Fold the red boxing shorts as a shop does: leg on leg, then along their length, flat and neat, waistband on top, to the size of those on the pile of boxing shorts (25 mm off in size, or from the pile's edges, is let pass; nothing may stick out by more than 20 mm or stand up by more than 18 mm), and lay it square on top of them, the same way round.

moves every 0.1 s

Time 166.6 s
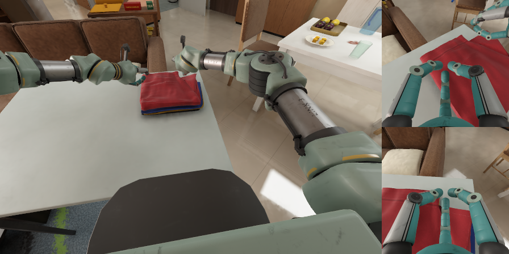C552 R489602429481554582591542494012t500486647i512507647m487508647e550553332 L446599403538555574590459484013t500514646i513493647m488493647e398537300 E491552

R510498495500504500500 L512499478500513500500
R511497495500504500500 L514498476500516500500
R512497495500505500500 L516499474500517500500
R513498495500505500500 L516498475500517500500
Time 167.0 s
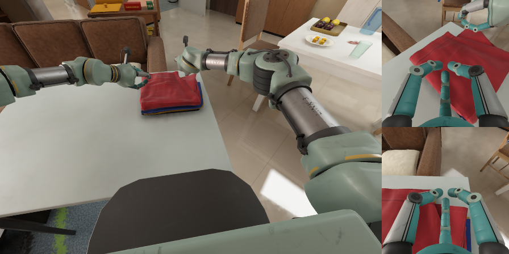C552 R493601428485554582590542489012t500486647i512507647m487508647e553552333 L451599396550555567586459470013t500514646i513493647m488493647e392544297 E491552

R512498495500505500500 L517499476500517500500
R512499496500504500500 L517499478500516500500
R512499496500504500500 L518500479500516500500
R512500497500504500500 L518501480501515500500
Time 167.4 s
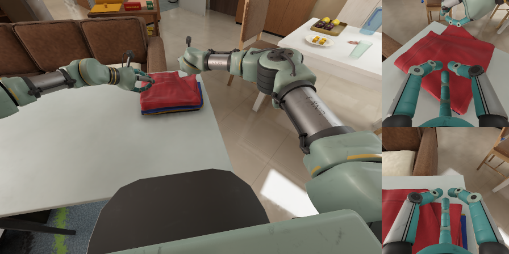C552 R497602428489554583590542485012t500486647i512507647m487508647e555552333 L456600389561555557579458455013t500514646i513493647m488493647e388552294 E491552

R511500497500505500500 L518502480500515500500
R510501496500505501500 L518503481500514500500
R510501496500504500500 L518503483500514500500
R510501497500504500500 L518504483500513500500
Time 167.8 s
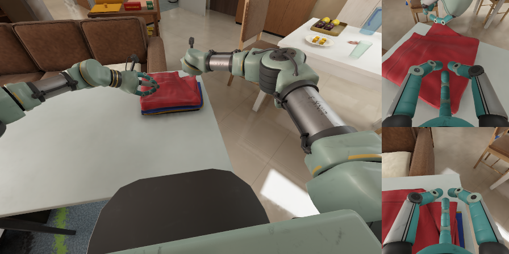C552 R500602427493554584589542480012t500486647i512507647m487508647e556551333 L462601383570555546571459443013t500514646i513493647m488493647e388556294 E491552

R509502497500504500500 L518503485500512500500
R509502498 L517504485500512500500
R508502497500503500500 L516503487500511500500
R508501498500503500500e497499500 L515504488500510500500
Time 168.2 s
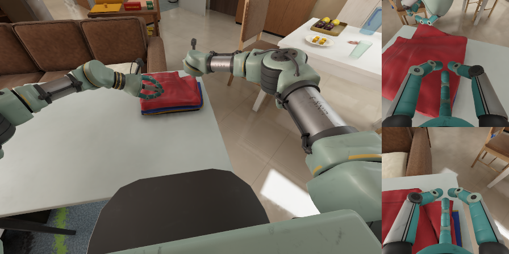C552 R503603427496555584588542477012t500486647i512507647m487508647e557552333 L467603379575555537563458434013t500514646i513493647m488493647e390560295 E491552

R507501498500503500500e496499500 L514503489500509500500
R506500498e497498500 L512503490500508500500
R504500498500502500500e496503500 L508501492
Re496503500
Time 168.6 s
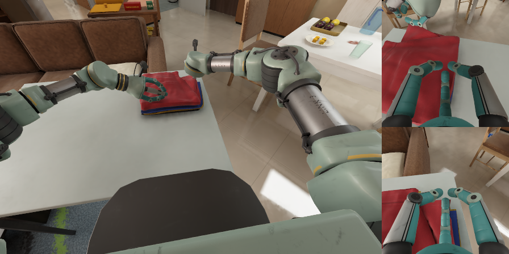C552 R504604426498555584587542475012t500486647i512507647m487508647e557550333 L471604376578555530557458429013t500514646i513493647m488493647e392561296 E491552

hold
hold
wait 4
R501498499 L501499500
hold
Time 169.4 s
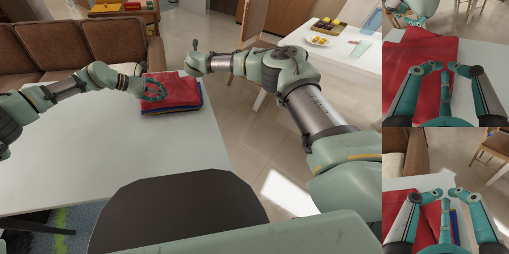C552 R504604426498555584587542474012t500486647i512507647m487508647e557550333 L471604376578555530557458429013t500514646i513493647m488493647e392561296 E491552

hold
R501498499
L501498499
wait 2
R500508500 L501508498500506500500
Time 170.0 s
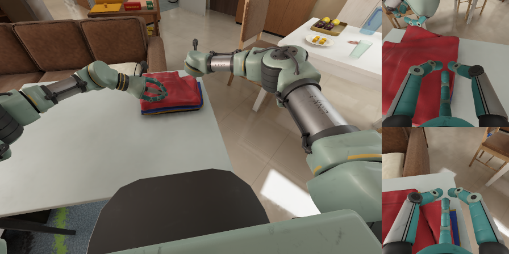C552 R505604427498555584587542474012t500486647i512507647m487508647e557550333 L471604376578555530557458429013t500514646i513493647m488493647e392561296 E491552

R499518500e489514500 L501518497500511500500
R499526500e486516500 L502525496500511500500
R500526500e488516499 L501525496
R502523499e491516499 L501522496
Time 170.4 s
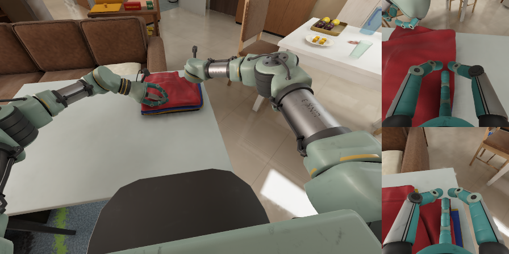C552 R504612427498555584587542474012t500486647i512507647m488507647e554554332 L472612375581555522549458424013t500514646i513493647m488493646e396566298 E491552

R504519498e494515499 L501518496
R504516498 L501513497
R503512499 L501509498m498499501
R501509499m497502501 Lm496499502
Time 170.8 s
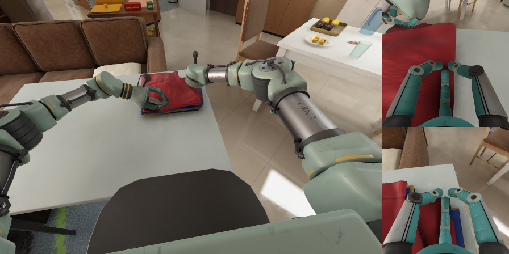C552 R505616428498555584587542474010t500486647i512507647m491505645e554557333 L472616375581555522549458423010t500514646i513493647m491494645e396569298 E491552

R501504499m496503501 L500502499m495498502
R501493499m494503502 L500493499m494497502
R501481498m493504502 L501484499m493497502
R500471493m493504503 L506475500m493497502
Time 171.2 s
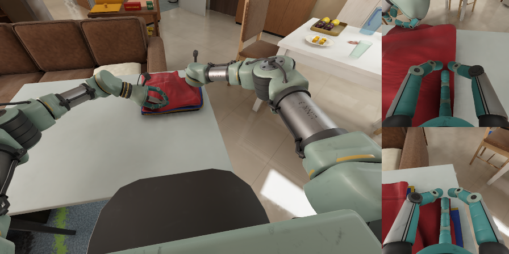C552 R505614427498555584587542474012t500486646i512507647m488507646e554556332 L472614375581555522549458424013t500514646i513493647m488493646e396569298 E491552

R499467486m495504502 L513470501500501500500m494498502
R498471475501502500500 L525473502
R497479467m502499500 L535481503500502500500m501500500
R497492465500503500500m503498499 L538492504500503500500m503501499
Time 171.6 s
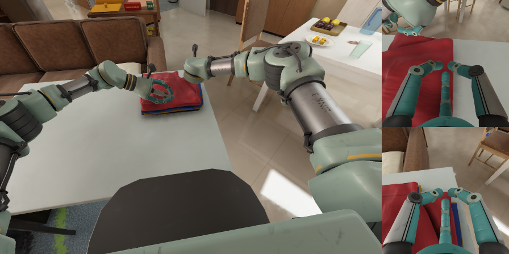C552 R504606420500554584587542473014t500486647i512507647m485509648e558548333 L480606376581555520548458423015t500514646i513493647m484492648e399564301 E491552

R498503469e500490500 L533502504
R499514479e495496500 L521513503
R501521489500501500500e490504501 L511521501
R502524496e488508501 L503523499m501500500
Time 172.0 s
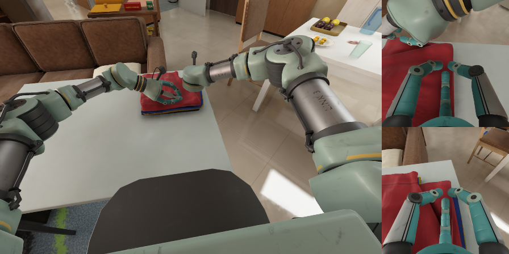C552 R504611413501554584586542472013t500486647i512507647m487507647e558545333 L486611377581555519546458422014t500514646i513493647m487493647e405566304 E491552

R502524498e487510501 L501521498
R503518499e491506500 L500516498
R502512499e493506500 L501511498m499500500
hold
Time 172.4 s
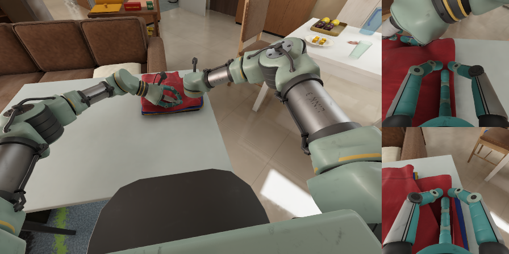C552 R505616413501554584586542472011t500486647i512507647m490506646e556547333 L486616377581555519546458422011t500514646i513493647m491494645e407570304 E491552

Lm496499501
Rm497502501 Lm495498502
Rm496503502 Lm494498502
Rm495503502 Lm493498503
Rm494504502 Lm493498503
Rm494504502 Lm493497503
Rm494504502 Lm493497503
Lm493497502
Rm494504502 Lm493498502
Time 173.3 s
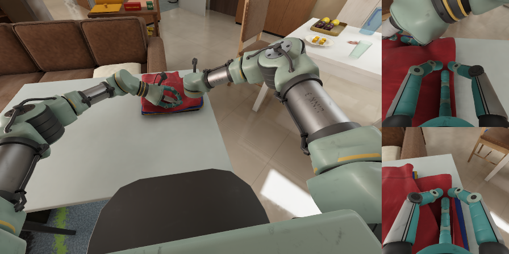C552 R504617414501555584586542472012t500486646i512507647m488507647e555547333 L486616377581555519547458422013t500514646i513493647m488493647e407570304 E491552

Lm493498502
Rm494504503 Lm493498502
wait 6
Rm495503501
hold
hold
hold
Rm495503502 L500501498
R501499499 L500500498
R501490499 L500490498
R501479499 L500480498
R502474497499500501500 L497474497500499499500
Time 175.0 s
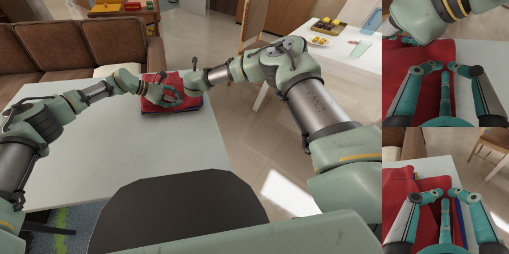C552 R505614413501555584586542471014t500486646i512507647m485509648e556545333 L486614377581555519547458422015t500514646i513493647m485492647e406569304 E491552

R503474494498500502500m498501500 L494473495501498499500
R505476492497500503500m502499499 L491473494501497499500m501500500e485485494
R505478490496500504500m504498498 L489474493501497499500m504501499e484485493
R507478489496500504500m504498499 L486477492501496499500m505501498e482485492
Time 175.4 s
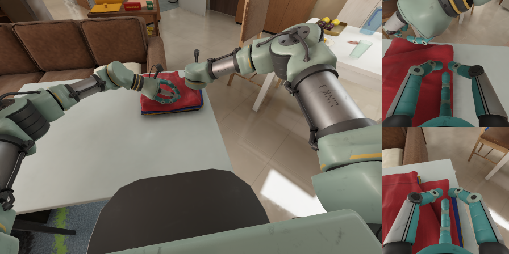C552 R506607411500557582585543470014t500486647i512507647m485509647e560539332 L484606376581554522548458423016t500514646i513493647m483491648e401564302 E491552

R507480487495500505500 L484482491501495498500e480491489
R509482485494501505500 L482486489501493498500m502501499e477494486
R509484483493501506500 L479490488501492498500
R511486482492501507500 L476492487501491497500
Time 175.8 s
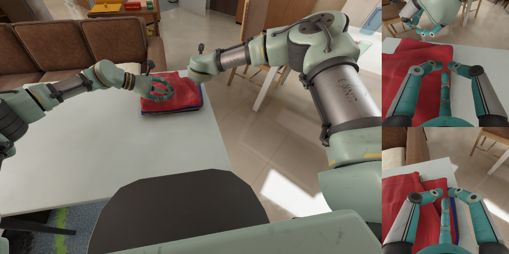C552 R508601407497562578582546467013t500486647i512507647m487508647e566533330 L478601373581552528553458426014t500514646i513493647m487492647e393561297 E491552

R512487480491500507500 L473494486502490497500
R514488478491500508500 L471495485502489497500
R514490476491500508500 L470496484502489497500
R515491474491501508500e528492491 L468496484502489497500
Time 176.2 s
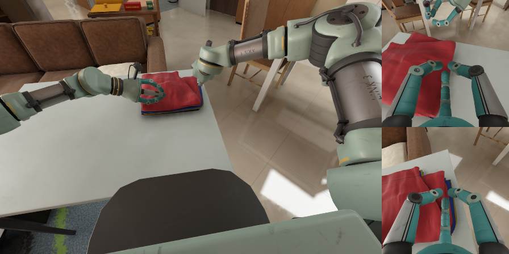C552 R512598400491569572578549462012t500486647i512507647m487507647e576530328 L469599369578549539560458432013t500514646i513493647m487493646e383560289 E491552

R515492473490501508500e528493490 L468497484502489497500
R515494473490501509500e528496490 L468498483502489497500
R514496473490500509500e528500490 L469498482502490497500
R514497474490500509500e528500489 L469499482502490497500
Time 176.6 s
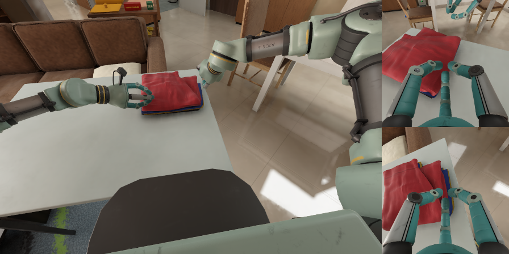C552 R517596392485575564573552455012t500486647i512507647m487507647e585528325 L458599364574545549567457439013t500514646i513493647m487493646e374559278 E491552

R514497474490500508500 L470499482501491498500
R513498475490500508500 L470501482501491498500
R512498475491501508500 L471500482501491498500
R512498476491501508500 L472501482501491498500
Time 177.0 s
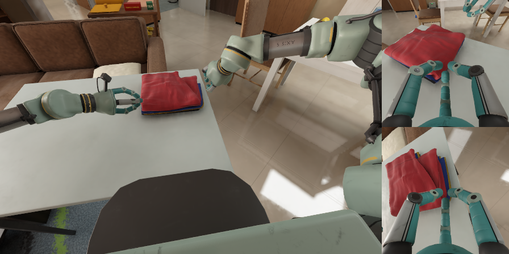C552 R521596383478580555568553449012t500486647i512507647m487507647e594528321 L447599359570543557572456446013t500514646i513493647m487493646e367557268 E491552

R511498476491501508500 L473501482501492498500
R510498477492500507500 L475501482501492498500
R510499478492500507500 L476502483502493498500
R509499480493500506500 L478502484502493498500
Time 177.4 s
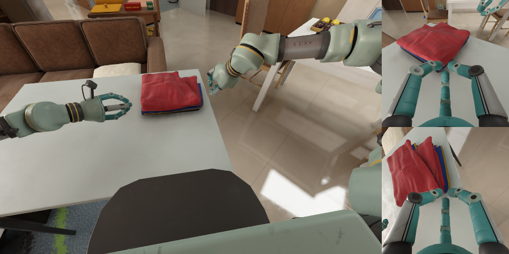C552 R524596376472583548563554444012t500486647i512507647m487507647e602529317 L438600354565540564575455452013t500514646i513493647m487493646e363556259 E491552

R508499481493500506500 L479502485501494498500
R507498483494500505500 L482502487501494498500
R506499485495500504500 L485502488
R505499490496500503500 L490501492501497499500
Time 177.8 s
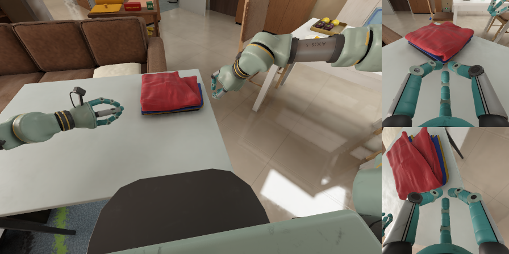C552 R526596370467584542559553440012t500486647i512507647m487507647e607531314 L432601350562538569577454456013t500514646i513493647m487493646e360556252 E491552

L495499495
R501499498 L500498498500499500500
L501498499
hold
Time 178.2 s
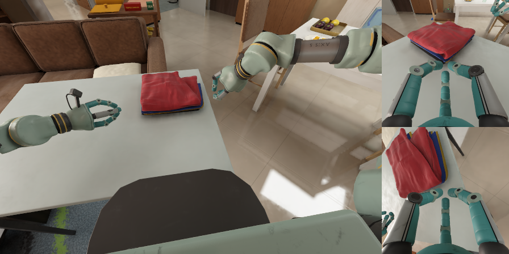C552 R527596369465585540559553439012t500486647i512507647m487507647e608531313 L430601349561537570578454457013t500514646i513493647m487493646e359556250 E491552

hold
hold
R495499502499500499500 L507499505499501501500
R490499505497501498500 L512499512498501502500
R484500509495501497500 L519498520497502503500e512478537
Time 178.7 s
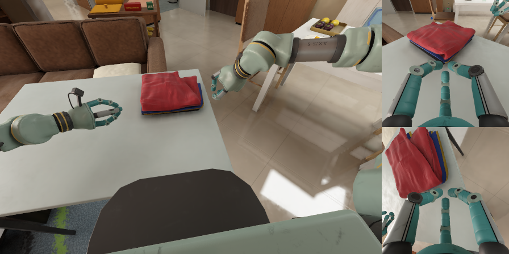C552 R525596370466586539559552438012t500486647i512507647m487507647e606531315 L431602350561539569578454457013t500514646i513493647m487493646e360555253 E491552

R480501511494501497500e480495513 L522498524497502503500e517471544
R477502512494501496500e465494520 L525497527497502504500e522470548
R476504513493501496500e461494520 L527498529496502504500
R475505513492501495500e457496521 L529497531496502505500
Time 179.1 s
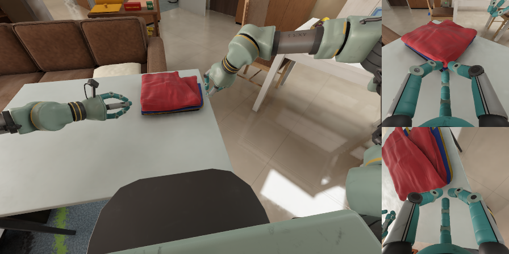C552 R518597374470589533560545434012t500486647i512507647m487507647e596529320 L439601359561543566578455457013t500514646i513493647m487493646e366546267 E491552

R475506514492501496500 L530498532496502505500
R476508513492501496500 L531499531496502505500
R477509512493501496500 L530500530496502504500
R479511511493501496500 L530504527496502503500
